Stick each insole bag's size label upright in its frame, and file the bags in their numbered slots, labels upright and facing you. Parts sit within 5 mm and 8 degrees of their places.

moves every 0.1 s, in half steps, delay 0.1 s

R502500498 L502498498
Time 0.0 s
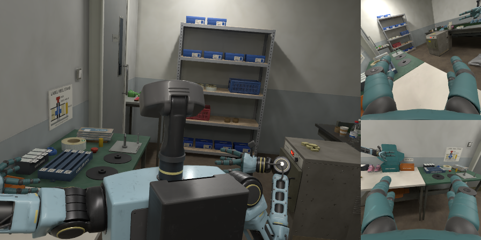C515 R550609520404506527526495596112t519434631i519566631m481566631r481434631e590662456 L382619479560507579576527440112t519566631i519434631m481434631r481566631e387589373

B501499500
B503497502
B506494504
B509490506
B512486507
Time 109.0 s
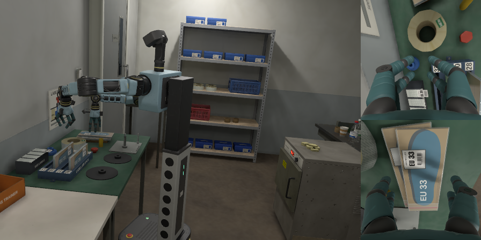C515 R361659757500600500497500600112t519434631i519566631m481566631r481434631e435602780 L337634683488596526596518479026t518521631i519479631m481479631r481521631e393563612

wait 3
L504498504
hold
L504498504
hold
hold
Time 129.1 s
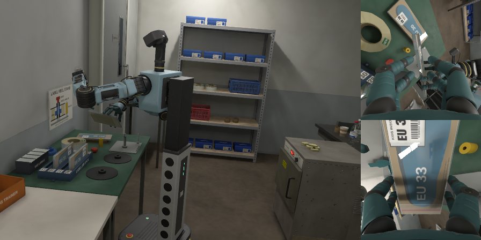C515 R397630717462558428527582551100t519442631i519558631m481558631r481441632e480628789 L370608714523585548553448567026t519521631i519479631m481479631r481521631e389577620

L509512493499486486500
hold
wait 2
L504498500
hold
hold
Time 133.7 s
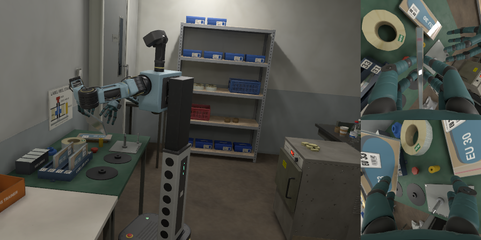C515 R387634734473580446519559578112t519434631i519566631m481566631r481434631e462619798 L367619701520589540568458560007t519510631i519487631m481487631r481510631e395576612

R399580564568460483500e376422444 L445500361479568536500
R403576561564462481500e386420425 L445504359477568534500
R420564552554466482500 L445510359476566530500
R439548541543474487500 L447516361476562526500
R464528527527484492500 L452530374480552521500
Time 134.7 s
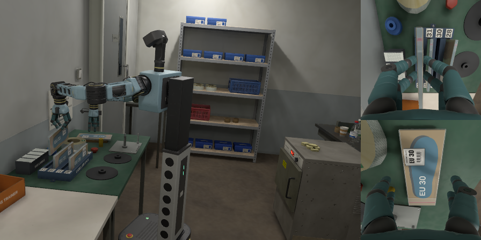C515 R360657752500600499489501599112t519434631i519566631m481566631r481434631e432597780 L345629648501600510600499495007t519510631i519487631m481487631r481510631e408568600

L501544492
hold
hold
hold
hold
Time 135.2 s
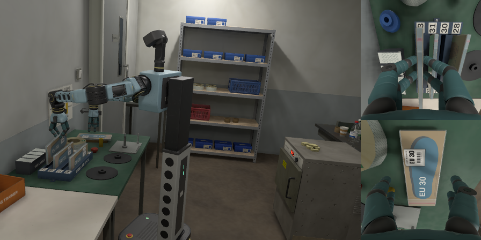C515 R360657752500600500488500599112t519434631i519566631m481566631r481434631e432598780 L344638645501599512600500494007t519510631i519487631m481487631r481510631e409569599

hold
L504506498
L504516498498502500500
L504524496
L502526498
L502524494
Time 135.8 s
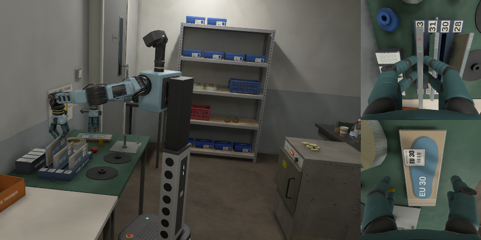C515 R360657752500600500488500599112t519434631i519566631m481566631r481434631e432598780 L345641645501599511600500493007t519510631i519487631m481487631r481510631e408570600

L503520492498500502500
L503516490496500502500
L503514490492500501500
L502518498490500501500
L504524506486500501500
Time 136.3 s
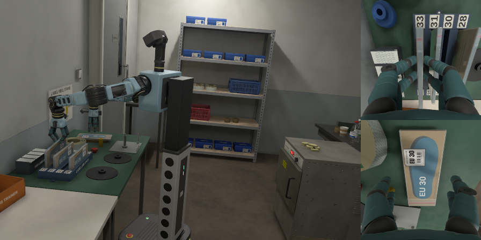C515 R360657752500600500488500599112t519434631i519566631m481566631r481434631e432598780 L345646643501600508600500493007t519510631i519487631m481487631r481510631e408571600

L503532510486500501500
L503534510488500501500
L504532506492500501500
L504524500e491506507
L504514498e496500504
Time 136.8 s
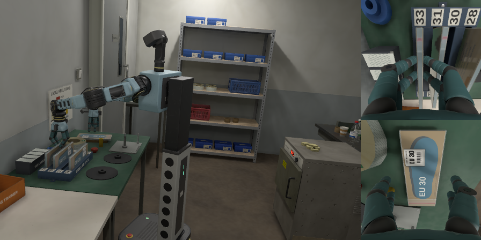C515 R360657752500600500488500599112t519434631i519566631m481566631r481434631e432598780 L345652644500600501600500493007t519510631i519487631m481487631r481510631e405574602

L502504498
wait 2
L502498500
hold
R512504503 L502498502
R528516506500502500500 L504498504
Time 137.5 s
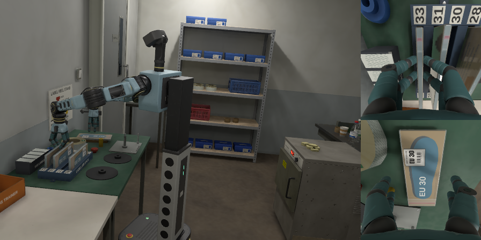C515 R360657752500600500488500599112t519434631i519566631m481566631r481434631e432597780 L345654644500600500600500493007t519510631i519487631m481487631r481510631e405574603

R545534512 L504498506t500495498i500509497m500508497r500492497
R559550515 L504496506t500500501i500499500m500501500r500501500
R557560515 L504492504t500502500i500498500m500498500r500502500
R543560509 L502484502t500504500i500496500m500496500r500504500
R526550504 L504470504t500508499i500494499m500493499r500507499
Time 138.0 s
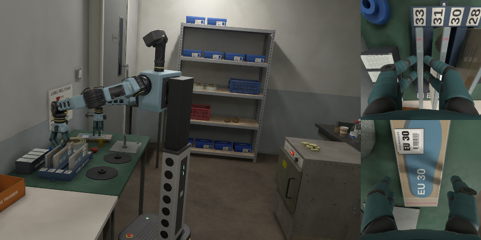C515 R367664754500600500489500599112t519434631i519566631m481566631r481434631e438604786 L345654644500600500600500493010t519511632i519485632m481486632r481512631e405574603

R514536501 L505454508502496500500
R506524500t500505500i500495500m500495500r500505500 L512438523504488496500t500507500i500495500m500495500r500507500
R504514502 L520426546509478493500i500498500
R502508502t500505500i500495500m500495500 L530422575515464489500
Rt500505500i500495500m500495500r500503500 L542426602521452484500r500501500
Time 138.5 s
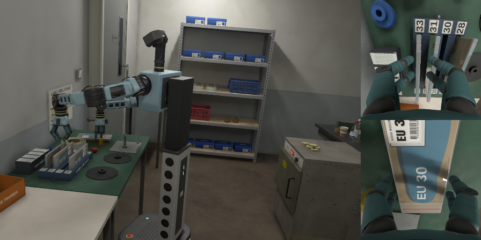C515 R370672754500600500489500599107t519439631i519562631m481562631r481438632e440607786 L346643649502600503600498501026t519521631i519479631m481479631r481520631e405572602

Rt500505500i500495500m500495500r500504500 L551430620524442478500
Rt500501500i500495500m500495500 L554434631524436474500
Rt500501500i500499500m500499500r500499500 L556436635524434470500
Rt500505501i500493502m500493502r500505501 L555434637525434468500e465510531
R504494500t500507501i500492502m500492502r500508502 L557434637523436464500
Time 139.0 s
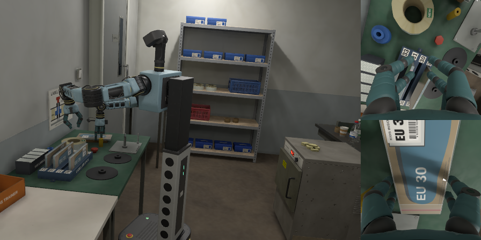C515 R370673754500600500489500599103t519440631i519559631m481559631r481439631e440607786 L356629674512597522590480539026t519521631i519479631m481479631r481521631e402573605

R504484500t500507501i500491502m500491502r500509502 L557434637521438462500
R506470498498502502500e504502506 L558436635519440459500
R511454493494506504500 L556440631517442459500
R518438479485512507500 L551446616515448461500
R531426464475518512500 L542454598513458467500
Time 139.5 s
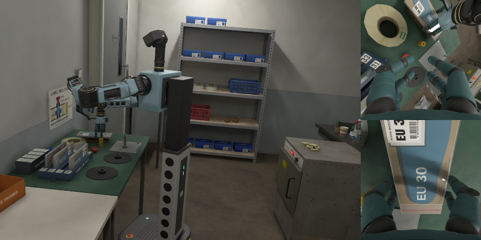C515 R371668754499600498491502600100t519442631i519558631m481558631r481442632e441607787 L367616701523588542557453567026t519521631i519479631m481479631r481521631e394576612

R542420449463524515500 L531466569510470477500
R555418436452530518500 L519480540507484487500
R562420427442536518500e580552528
R566420421438538517500e587556517
R567420419435536515500e590556505
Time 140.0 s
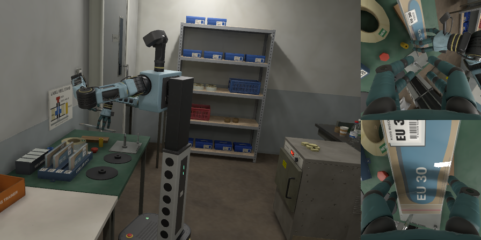C515 R379653743486596474505527596100t519442631i519558631m481558631r481442632e452613796 L372611712527582550538443573026t519521631i519479631m481479631r481521631e391578617

R567422417433534511500
R565424419433532509500
R560428420433528507500
R554436430441524505500
R545448443450518504500
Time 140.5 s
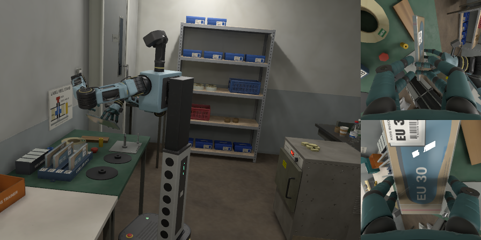C515 R392636724467571438523570568100t519442631i519558631m481558631r481442632e470624795 L372611713527582551538443572026t519521631i519479631m481479631r481521631e391578617

R533462460464514501500
R520478477
hold
hold
hold
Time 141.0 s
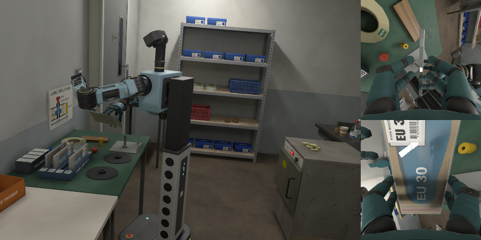C515 R397629717461558428527582551100t519442631i519558631m481558631r481442632e480627792 L372611713527582551538443572026t519521631i519479631m481479631r481521631e391578617

hold
L507512509
L513526519
L518540527
L520546530
L516540525
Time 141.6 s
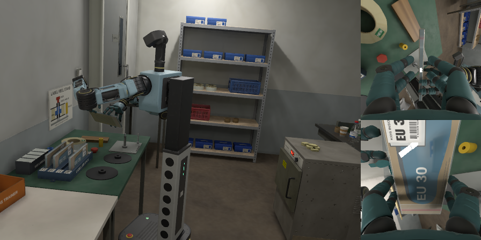C515 R397629717461558428527582551100t519442631i519558631m481558631r481442632e480628792 L373615715527582551538443572026t519521631i519479631m481479631r481521631e390579619

L515530519500502500500t500494500i500505500m500505500r500495500e495506510
L509518513
L507510509t500494500m500505500
Lt500494500i500505500m500505500r500495500
Lt500494500i500505500m500505500r500495500
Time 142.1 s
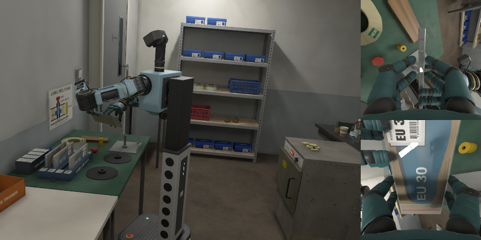C515 R397629717461558428527582551100t519442631i519558631m481558631r481442632e480627792 L375620719528582550539443572016t519515631i519483631m481483631r481517631e389581621

Lt500494500i500505500m500505500r500495500
Lt500500499i500505500m500505500r500495500
Li500499500m500501500r500495500
Rt500504501i500494501m500493501r500505501 Lt500495498i500505498m500505498r500496498
Rt500501500i500498500m500498500r500502500 Lt500489497i500510496m500510496r500490496
R504496504t500499500i500501500m500501500r500499500 Lt500487495i500517492m500517492r500485492
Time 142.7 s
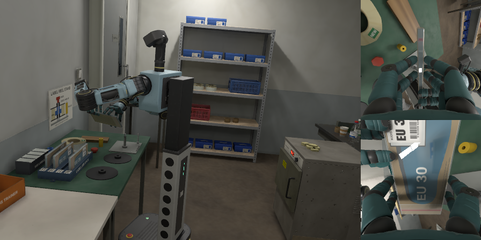C515 R397629717462558428528582551100t519442631i519559631m481558631r481442632e480627792 L375620719528582550539443572010t519512631i519486631m481487632r481512632e389581621

R511488515t500497500i500503500m500503500r500497500 Lt500488495i500518492m500517492r500484492
R518476529t500495500i500505500m500505500r500495500 Lm500517492r500485493
R526464546t500492500i500506500m500506500r500494500e520492528
R530458553t500494500 L502498496500500502500
R525468542 L500494478497508508500
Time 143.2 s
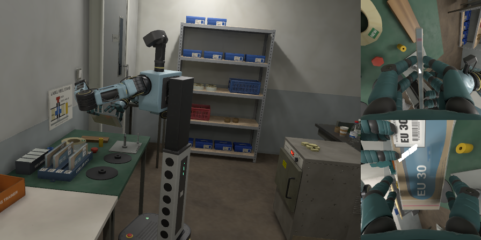C515 R398627720461557428527582550109t519438631i519563631m481563631r481438631e482626795 L375621719527582550539443572007t519510631i519487631m481488631r481511631e389581621

R516480523t500500501 L498488454497520516500
L492484421494534528500
L488480393491546535500
L486480371487556541500
L487482361485562543500
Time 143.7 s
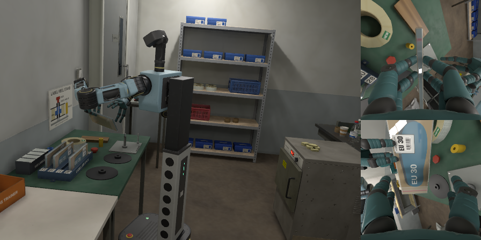C515 R402622726461557428527582550112t519434631i519567631m481566631r481434631e484625798 L374619708523587544557451566007t519510631i519487631m481488631r481511631e393578615

L485486354483566543500
L485490354481568541500
L486496352477570538500
L486500352475570534500
L486508352476568530500
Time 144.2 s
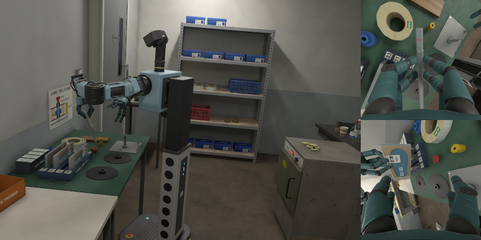C515 R402622726461557428527582551112t519434632i519567631m481566631r481434631e484625798 L370617679512596526591479536007t519510631i519487631m481488631r481511631e406568601

L485516356476562524500
L486534371480548519500t500490496r500485493
L489550391487534513500
L494574421493520508500
L498588450500510504500
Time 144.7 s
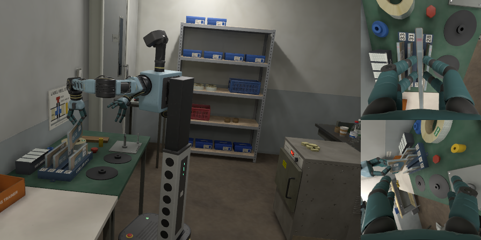C515 R402622726461557428527582551112t519434632i519567631m481566631r481434631e484625798 L366622650502599510600498499007t519510631i519487631m481488631r481511631e421558593

L500586474502504502500
L501572486504500500500
L502544494
hold
L504506500500500502500
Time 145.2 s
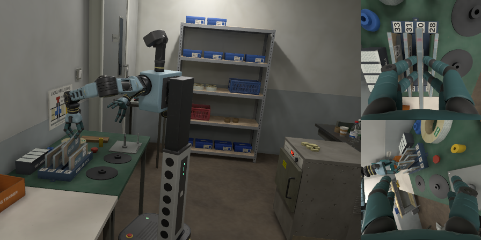C515 R402622726461558428527582551112t519434632i519567631m481566631r481434631e484625798 L365637644501599511600499494007t519510631i519487631m481488631r481511631e422558593

hold
hold
hold
L504500502500504500500
L504504502500506500500
L504508502
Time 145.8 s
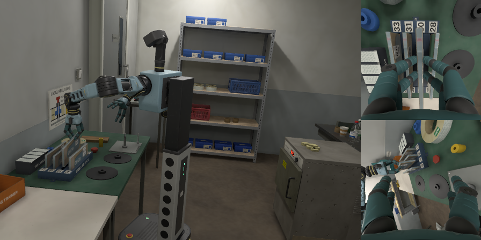C515 R402622726461558428527582551112t519434632i519567631m481566631r481434631e484625798 L365639644500599511600500494007t519510631i519487631m481488631r481511631e422558593

L504512500
L504518500
L502524498
L502524494498500500500
L503520490
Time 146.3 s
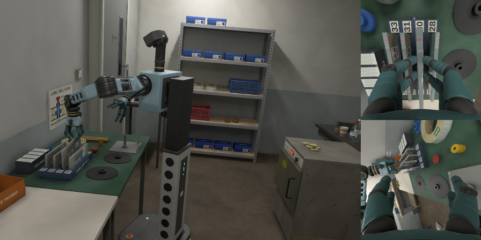C515 R402622726461558428527582551112t519434632i519567631m481566631r481434631e484625798 L366641644501599511600500492007t519510631i519487631m481488631r481511631e421559593

L503516488494500502500
L503514490492500501500
L502518498488500501500
L502524506486500501500t500491496i500518491
L503532512486500503500
